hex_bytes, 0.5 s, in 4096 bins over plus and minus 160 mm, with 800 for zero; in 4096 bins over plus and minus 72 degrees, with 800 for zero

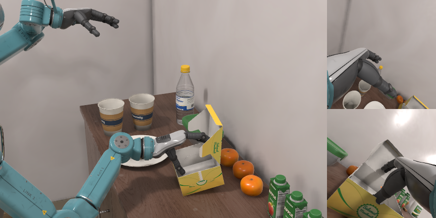R 87 716 1199, 73 68 10, 68 -73 9, 96, tips 16 -15 122, 21 103 125, 4 104 125. L -180 406 1448, 86 36 -36, -40 3 -92, 96, tips 15 12 123, 21 -106 124, 4 -106 125. Camera 799, 0 43 90, 100 1 0

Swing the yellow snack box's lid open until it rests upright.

7F47D68A382A7FD7FE0008017D57EF8038247E980D8437E4800800800800800800000800800800800800800800800800
